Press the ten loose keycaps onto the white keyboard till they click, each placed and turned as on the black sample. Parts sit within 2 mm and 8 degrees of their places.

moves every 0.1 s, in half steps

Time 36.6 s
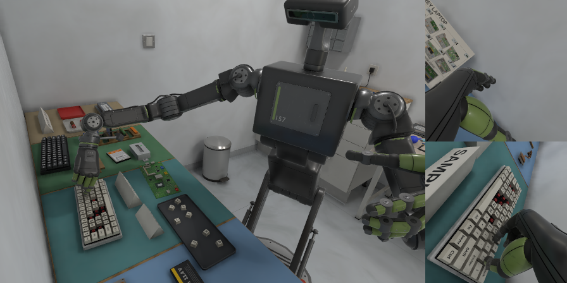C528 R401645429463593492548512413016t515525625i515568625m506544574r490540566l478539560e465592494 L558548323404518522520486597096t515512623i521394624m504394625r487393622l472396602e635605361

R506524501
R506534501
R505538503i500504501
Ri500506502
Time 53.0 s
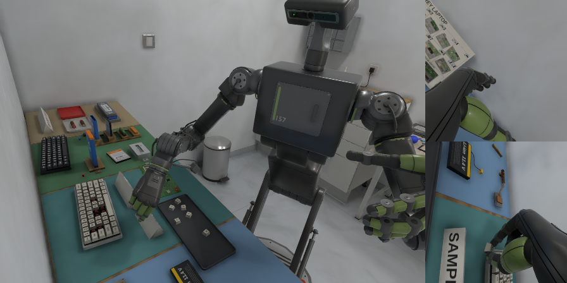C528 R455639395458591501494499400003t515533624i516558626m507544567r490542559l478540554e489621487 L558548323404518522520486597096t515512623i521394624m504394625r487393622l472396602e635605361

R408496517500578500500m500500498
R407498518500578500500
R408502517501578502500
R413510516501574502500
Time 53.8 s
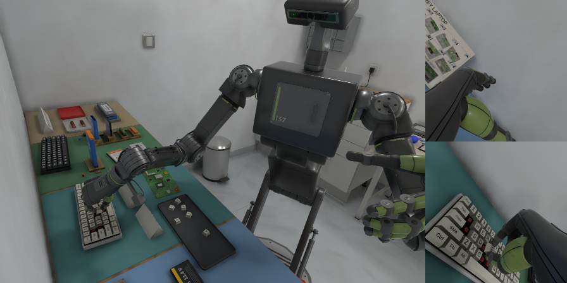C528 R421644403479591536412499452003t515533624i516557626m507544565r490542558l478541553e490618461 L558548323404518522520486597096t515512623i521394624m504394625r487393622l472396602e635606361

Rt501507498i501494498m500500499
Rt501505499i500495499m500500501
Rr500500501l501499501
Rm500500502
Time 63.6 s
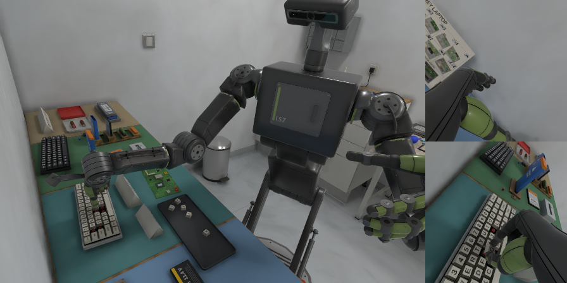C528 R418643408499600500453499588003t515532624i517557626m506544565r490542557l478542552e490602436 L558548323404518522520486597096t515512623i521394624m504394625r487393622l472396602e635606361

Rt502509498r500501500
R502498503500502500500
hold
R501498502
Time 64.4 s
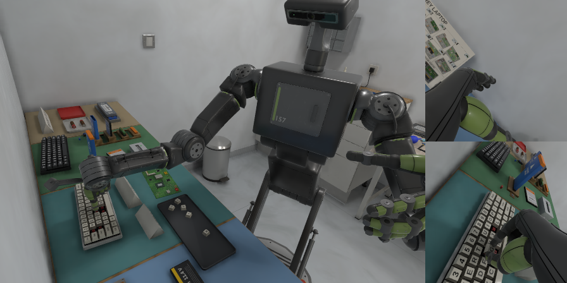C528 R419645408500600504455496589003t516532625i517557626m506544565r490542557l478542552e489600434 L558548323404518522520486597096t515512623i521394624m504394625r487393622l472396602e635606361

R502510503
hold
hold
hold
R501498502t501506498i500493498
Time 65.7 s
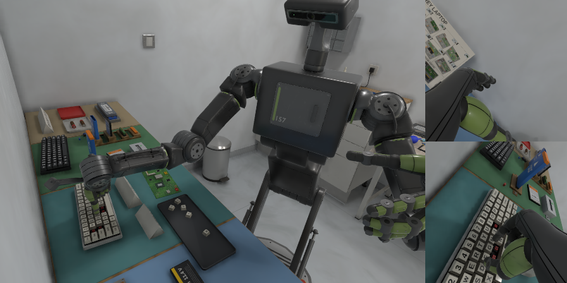C528 R420645406502600498454502589018t515523625i515570626m506543569r490540561l479540555e489601434 L558548323404518522520486597096t515512623i521394624m504394625r487393622l472396602e635606361

R512494483481496492500t500501500m500500502r500500502l500500502
R507496489i500499500r500500502
R502498499496500498500m500500502r500500502l500500502
Rm500500502r500500502
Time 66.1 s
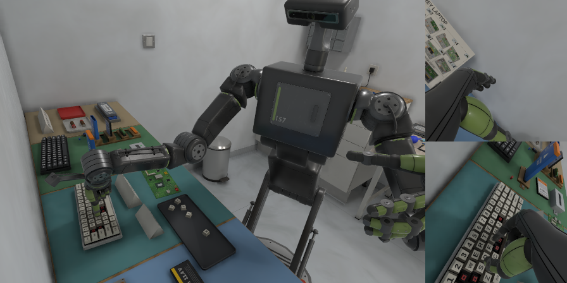C528 R421644403506599490453512587017t515524625i515569626m506543571r490539564l478540557e490601434 L558548323404518522520486597096t515512623i521394624m504394625r487393622l472396602e635606361

Rm500500502l500500502
R502498503m500500502r500501501
R502506503r500501501l501500501
R502514503m500501502l501500501
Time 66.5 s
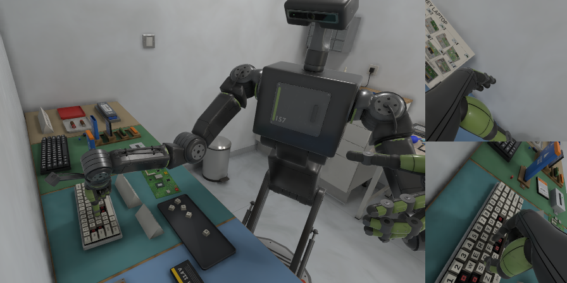C528 R421645403506599489453512587017t515524625i515569626m507543573r490540565l478540559e490602434 L558548323404518522520486597096t515512623i521394624m504394625r487393622l472396602e635606361

R502518506
R502520506l500499501
R503528508i499502500
R505536506
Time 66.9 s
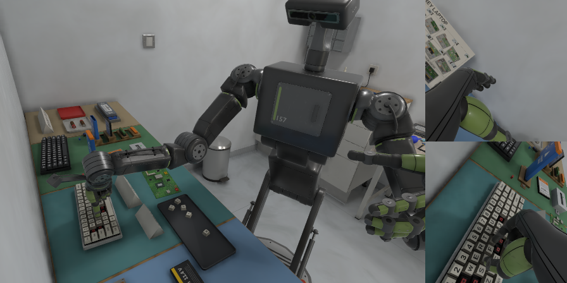C528 R421646404504599489453511587015t515524625i516565625m507544574r490540566l479539560e491602435 L559548323404517522520486597096t515512623i521394624m504394625r487393622l472396602e635606361

R507536505i499506501
Ri499509502
Ri498511503
Ri498513503
R507526499i498514504
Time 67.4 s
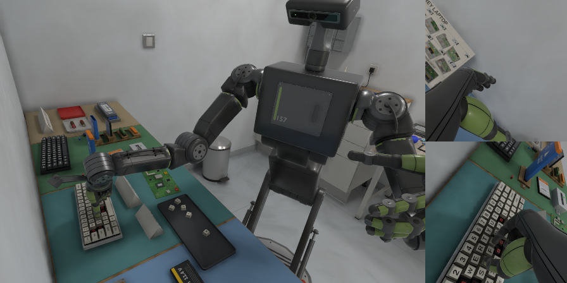C528 R421647404503599490453510588014t515524625i516562623m507544575r490540566l478539560e491603435 L558548323404517522520486597096t515512623i521394624m504394625r487393622l472396602e635606361

R508502497i498515504
R508474494499496493500i498516504
R518458503502484493500i498513502
R535448515505466496500i500499500
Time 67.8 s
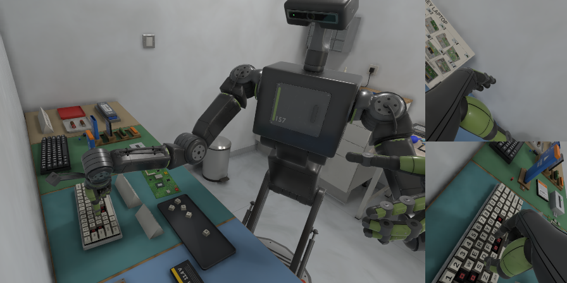C528 R422642403507599491448512585022t515524625i514578627m507544575r490540566l478539560e491603435 L557548322404518522520486597096t515512623i521394624m504394625r487393622l472396602e635606361

R557454526509448495500i501492499
R569460529512434493500i501492498e528560552
R578474530515426493500i501495499e535560557
R582488532517420496500i500498499e549562558
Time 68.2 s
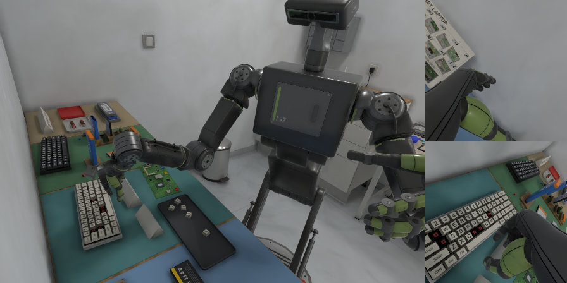C528 R437634410512599504416508553018t515524625i515570626m507544575r490540566l478539560e499617445 L558548323404517522520486597096t515512623i521394624m504394625r487393622l472396602e635605361

R583498534517420499500
R586502534518418501500
R586506537518418503500
R586510537517420505500
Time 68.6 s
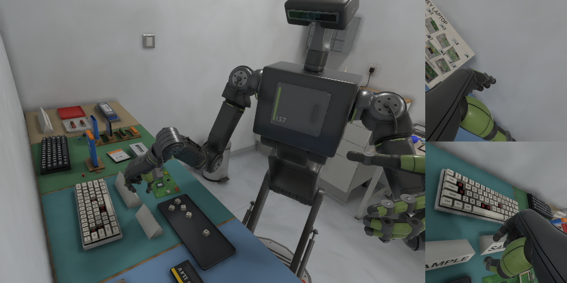C528 R455634417502597523400503495018t515524625i515569625m507544575r490540566l478539560e508628463 L558548323404517522520486597096t515512623i521394624m504394625r487393622l472396602e635606361

R586518537513420507500
R586524537513422510500
R580536536510428510500e526502635
R570546534507436509500
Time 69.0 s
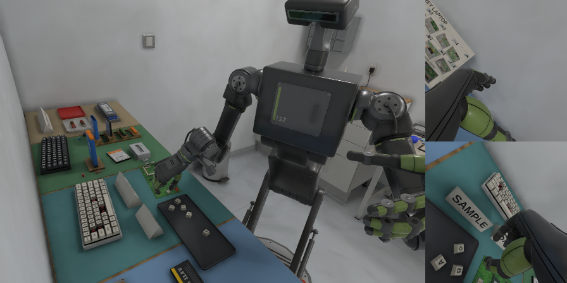C528 R472640425479594527420500440018t515524625i515569625m507544575r490540566l478539560e515632490 L558548323404517522520486597096t515512623i521394624m504394625r487393622l472396602e635605361

R554548526503450508500
R539542517502464506500
R523526510500480503500
hold
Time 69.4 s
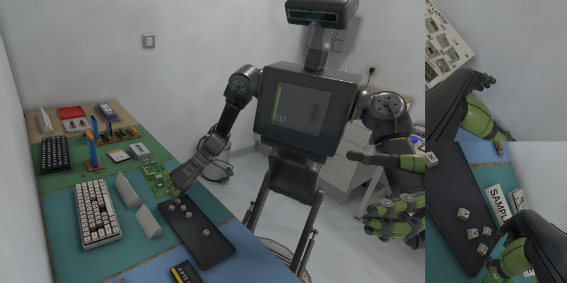C528 R481648429467592522441498419018t515524625i515569625m507544575r490540566l478539560e519628509 L558548323404518522520486597096t515512623i521394624m504394625r487393622l472396602e635605361

hold
hold
hold
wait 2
R497500502
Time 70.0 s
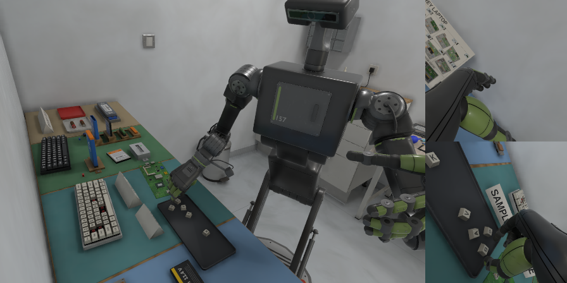C528 R481648429468592522441498419018t515524625i515569625m507544575r490540566l478539560e519628510 L558548323404518522520486597096t515512623i521394624m504394625r487393622l472396602e635605361

hold
hold
hold
R501510502500502500500t500505500i500496500
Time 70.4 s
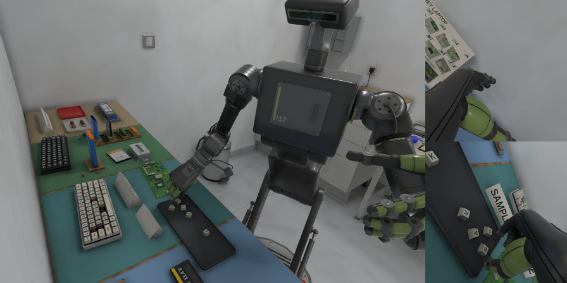C528 R480649429468592522441498420018t515524625i515569625m507544575r490540566l478539560e518628510 L558548323404518522520486597096t515512623i521394624m504394625r487393622l472396602e635605361

R504520502
R504520502t500505500i500496500
R501514502t500505500i500496500
Rt500504500i500496500
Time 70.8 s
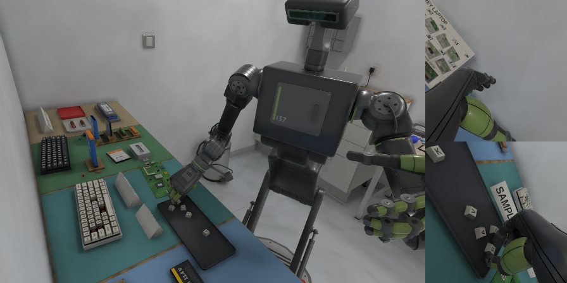C528 R481653429468592522440498420009t514530625i515564625m507544575r490540566l478539560e520628511 L558548323404518522520486597096t515512623i521394624m504394625r487393622l472396602e635605361

Rt500505500i500496500
Rt501505500i500495500
Rt501506500i500495500
Rt501506500i500495500
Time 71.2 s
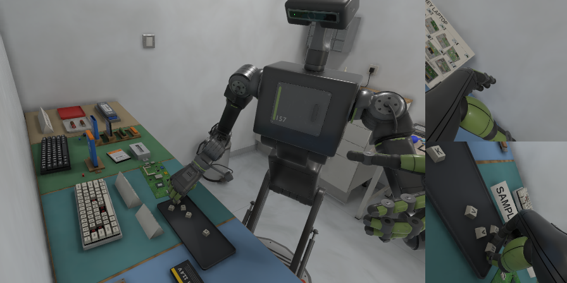C528 R481653429468592522440498420004t514533625i515560626m507544575r490540566l478539560e520628511 L558548323404517522520486597096t515512623i521394624m504394625r487393622l472396602e635605361

R500500503t501504499i500498499
R500488503t502508497i501494497m500500497r500500498l501500498
R496474501t502508497i501493497r500500497
R479466493500490500500t501506498i501493498m500500497l501500497
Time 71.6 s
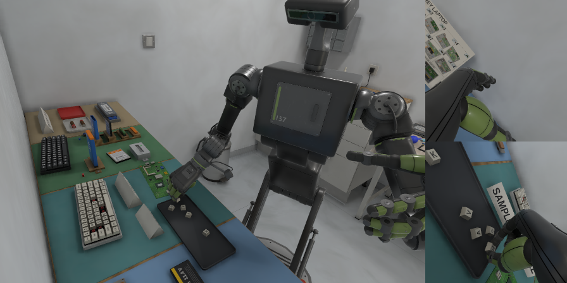C528 R480649429468592522441498419002t514535624i516560625m507544572r490540564l479539558e519628510 L558548323404518522520486597096t515512623i521394624m504394625r487393622l472396602e635605361

R460464486501478502500t501505499i501495499m500500497r500500497
R441458478501468502500m500500497l500500498
R428454473500462500500m500500497r500501498l500501498
R415454471499458498500
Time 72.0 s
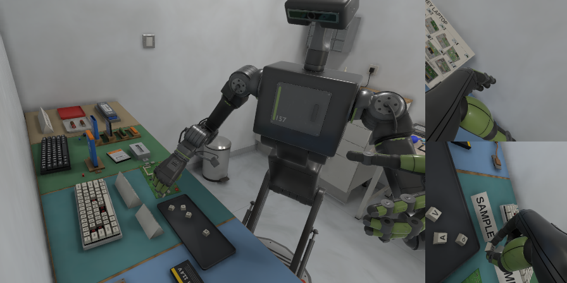C528 R466640423463592514463499407002t514535625i516560625m507544569r490540561l479540555e504623509 L558548323404518522520486597096t515512623i521394624m504394625r487393622l472396602e635605361

R411458471500454500500
R406466472500450500500t501506498i501494498r500501499
R405478474499448498500t501507498i501493498m500500499l500500499
R403494478497446500500t501508498i501492498m500500498r500501498l500501499
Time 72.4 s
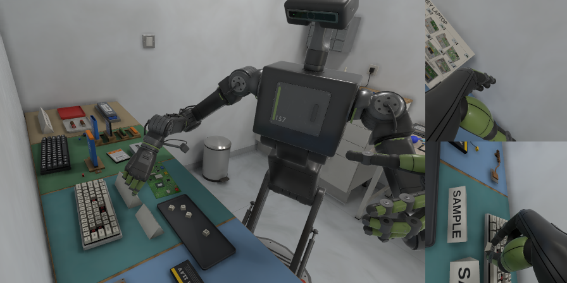C528 R445634416461592499500500400002t514535625i516559625m507544568r490541560l479540555e484610509 L558548323404518522520486597096t515512623i521394624m504394625r487393622l472396602e635605361

R401508482497446500500t501509498l500501498e445450485
R409524488497448500500m500500498r500501498e459470468
R421536491498454501500
R439538495498462501500m500500498l500500499
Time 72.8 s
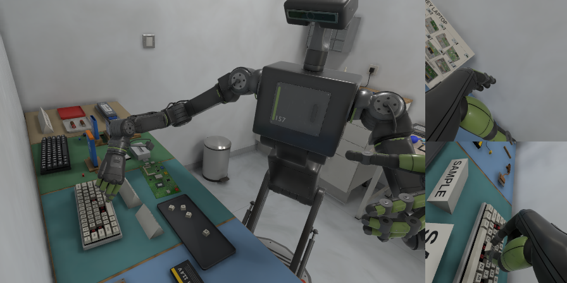C528 R425640413465592485536498407002t514535625i516559626m507544566r490542558l478541553e474602503 L558548323404518522520486597096t515512623i521394624m504394625r487393622l472396602e635605361

R460532498498470501500
R482518499498482501500
Rt501507498i501493498
Rt500505498i500495498m500500501l501500501
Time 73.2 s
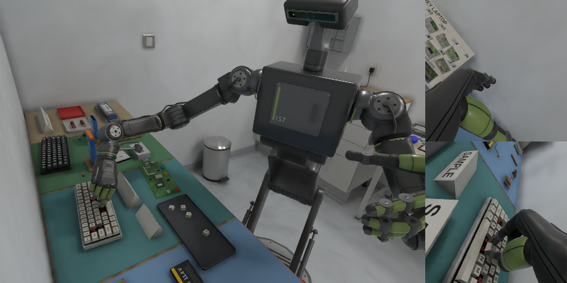C528 R421644412467592480546497411002t514535625i516559626m507544564r490542558l478541552e472602498 L558548323404518522520486597096t515512623i521394624m504394625r487393622l472396602e635605361

R504498502501500502500m500500502r500499501
Rm500500503r500499502l501499502
R501502502502502499500
R501504504502504499500
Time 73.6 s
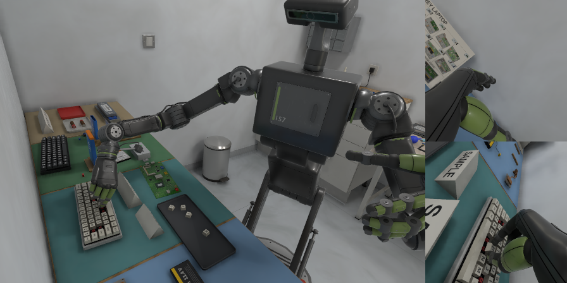C528 R421644412467592481545498411002t514535624i516560625m507544567r490541560l479540554e472602497 L558548323404518522520486597096t515512623i521394624m504394625r487393622l472396602e635606361

R502504503
R501502502
hold
R503498500
hold
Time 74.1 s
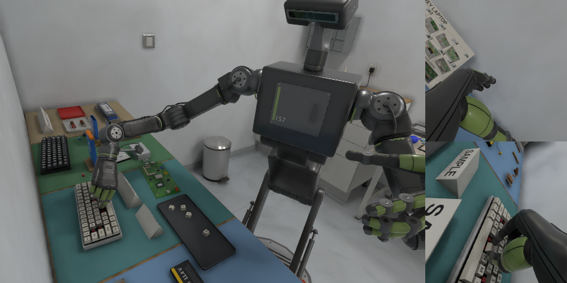C528 R421645413466592482544498410002t514535624i516560625m507544567r490541560l479540554e473602498 L558548323404518522520486597096t515512623i521394624m504394625r487393622l472396602e635605361

hold
hold
hold
R503496500
R506496501
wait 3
Rt500503499i500497499
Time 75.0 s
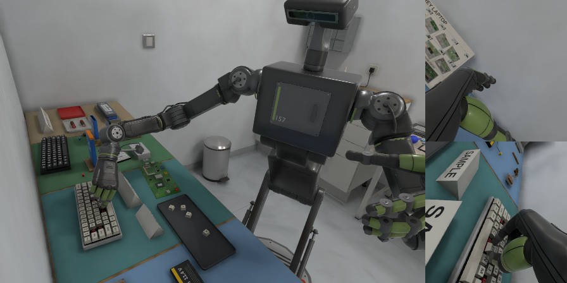C528 R422645412466592482544498410002t514535624i516560625m507544567r490541560l479540554e473602498 L558548323404518522520486597096t515512623i521394624m504394625r487393622l472396602e635606361

Rt499500500i500499500
Rt500498500i500502500
Rt500496500i499504500
R503492500t501490500i500510500m500500502r500500502l500500501
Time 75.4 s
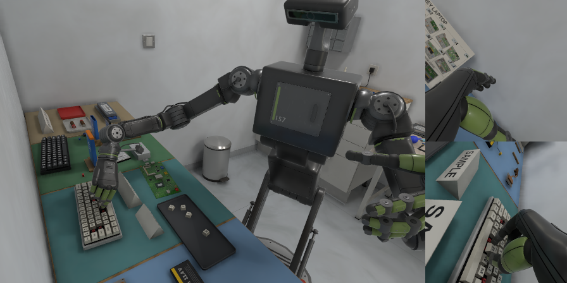C528 R422645413466592482544498410006t513532624i515561625m507544568r490541560l479540554e473602498 L558548323404518522520486597096t515512623i521394624m504394625r487393622l472396602e635606361

R501490502503500500500t501491500i499508500m500499503r500499503l500499502
R496490508508498504500t501494500i500505500m500498504r500498503l500499504
R492492516512496508500m499499504r500499503
R491492520513494510500
